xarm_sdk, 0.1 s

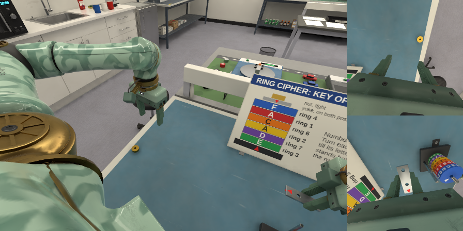R 489 -48 125, -7 20 -98, -92 -40 -1, 27. L 341 417 190, 0 -1 -100, -18 98 -1, 70. Base. Head 48 42. Camera 119 62 570, 50 54 -67, 74 -68 0
right.set_servo_cartesian([489.2, -48.1, 125.1, -179.4, 12.2, -66.5])
right.set_gripper_position(207)
left.set_servo_cartesian([340.5, 416.7, 190.0, -179.7, -0.3, -169.4])
left.set_gripper_position(541)
base.move(0.0, 0.0, 0.0)
head.move(47.5, 42.4)

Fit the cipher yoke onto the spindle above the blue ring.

right.set_servo_cartesian([469.6, -58.6, 142.6, -179.9, 8.9, -46.3])
right.set_gripper_position(2)
left.set_servo_cartesian([340.5, 416.6, 190.1, -179.7, -0.3, -169.4])
base.move(0.1, -0.1, 0.0)
